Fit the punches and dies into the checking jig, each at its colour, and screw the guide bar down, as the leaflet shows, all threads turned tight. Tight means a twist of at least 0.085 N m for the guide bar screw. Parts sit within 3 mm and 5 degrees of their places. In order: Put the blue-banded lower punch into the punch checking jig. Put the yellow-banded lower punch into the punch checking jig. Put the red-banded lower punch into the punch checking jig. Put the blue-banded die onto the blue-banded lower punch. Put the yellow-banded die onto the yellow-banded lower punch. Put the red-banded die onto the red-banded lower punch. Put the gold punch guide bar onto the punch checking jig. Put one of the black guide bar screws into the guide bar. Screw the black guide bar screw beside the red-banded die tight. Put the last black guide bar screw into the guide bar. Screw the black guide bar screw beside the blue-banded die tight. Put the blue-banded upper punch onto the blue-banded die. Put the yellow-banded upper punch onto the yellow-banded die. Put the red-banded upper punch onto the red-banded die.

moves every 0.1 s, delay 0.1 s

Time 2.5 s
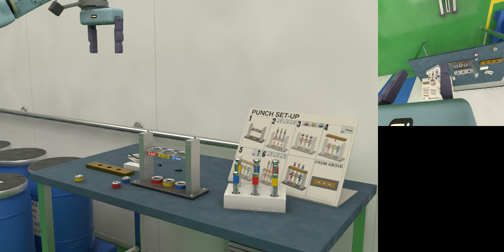C511 R446507498501600500419501558072e391501458

hold
hold
hold
B504500500
B514500500
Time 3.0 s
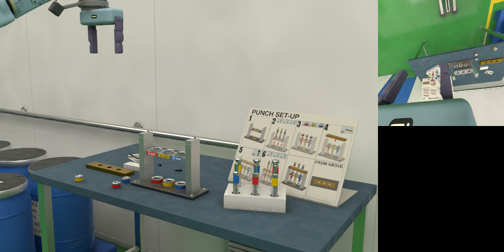C511 R446507498501600500419501558072e391501458

B528500500
B540500500
B550500500
B557500500
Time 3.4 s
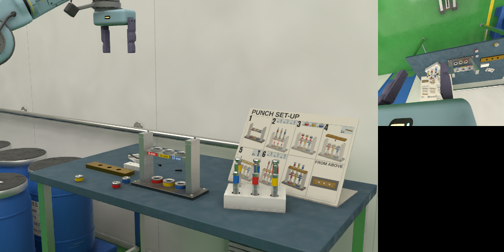C511 R455507511501600500419501558072e400501471

B560500500
B561500500
B558500500
B552500500
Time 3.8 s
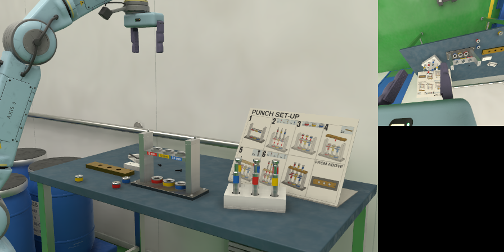C511 R469507530501600500419501558072e411501487

B543500500
B533500500
B519500500
hold
